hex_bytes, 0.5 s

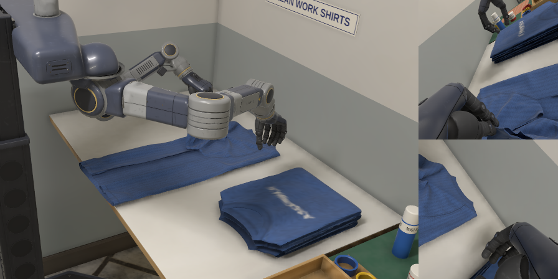R 216 730 1353, 0 100 0, 54 0 84, 26, tips 15 27 124, 21 67 125, 4 67 125, -13 68 121, -28 70 110. L 25 763 1628, 18 98 -10, -86 21 47, 0, tips 14 -46 125, 22 -51 126, 2 -48 126, -12 -46 122, -28 -49 110. Base. Camera 1692, 3 47 88, 100 -7 0

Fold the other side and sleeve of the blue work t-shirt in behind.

80880E7FE800800800BAB8008008008008008008008008008008008008008008007FD813801800800800FED800800800800800800800800800800800800800800800800800800
